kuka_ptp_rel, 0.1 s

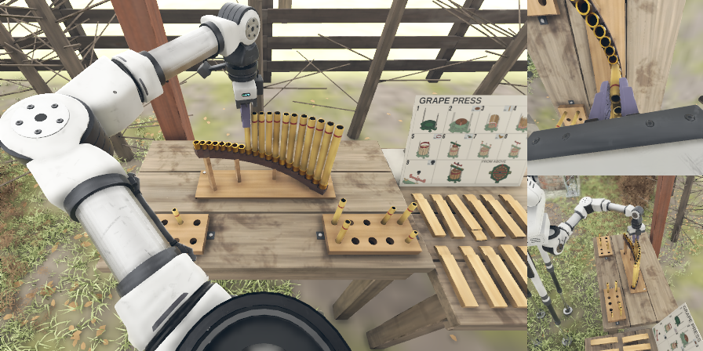R joints -52 107 86 90 73 94 -139, 781 45 244, 1 0 -100, 99 17 1, 14. Torso joints 602. Base. Head 0 49. Camera 248 0 631, 66 0 -75, 0 -100 0

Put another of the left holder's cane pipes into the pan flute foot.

GRIP(0.0)
